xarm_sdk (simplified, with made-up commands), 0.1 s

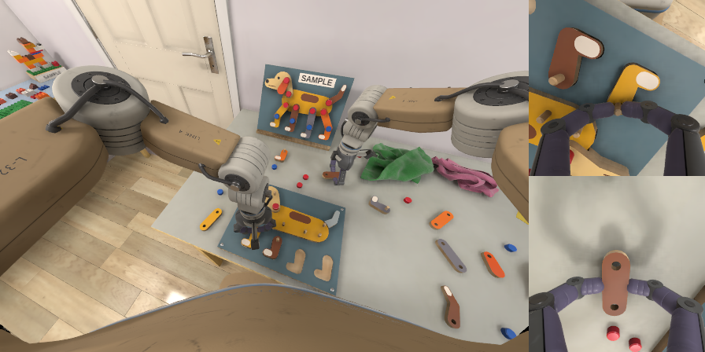R 492 -262 14, 0 0 -100, -100 4 0, 23, tips 0 -22 129, 0 18 130. L 282 24 22, -2 -2 -100, -13 99 -2, 5, tips 0 12 130, 0 -9 131. Base. Head 0 53. Camera 98 -1 555, 59 0 -81, 0 -100 0
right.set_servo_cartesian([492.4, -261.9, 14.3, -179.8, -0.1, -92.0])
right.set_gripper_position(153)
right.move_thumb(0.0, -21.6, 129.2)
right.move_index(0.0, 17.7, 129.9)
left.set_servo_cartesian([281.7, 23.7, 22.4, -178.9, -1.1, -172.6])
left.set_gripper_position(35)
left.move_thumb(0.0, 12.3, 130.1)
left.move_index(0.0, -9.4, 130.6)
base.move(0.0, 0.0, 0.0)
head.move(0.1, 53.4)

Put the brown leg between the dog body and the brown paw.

right.set_servo_cartesian([460.7, -232.0, 46.6, -179.9, -0.5, -82.0])
right.set_gripper_position(56)
right.move_thumb(0.0, -12.6, 125.2)
right.move_index(0.0, 2.7, 121.9)
left.set_servo_cartesian([280.7, 23.7, 22.2, -178.9, -1.1, -172.7])
left.set_gripper_position(141)
left.move_thumb(0.0, 22.3, 130.1)
left.move_index(0.0, -21.4, 130.6)
base.move(0.0, 0.1, 0.0)
head.move(0.2, 53.3)
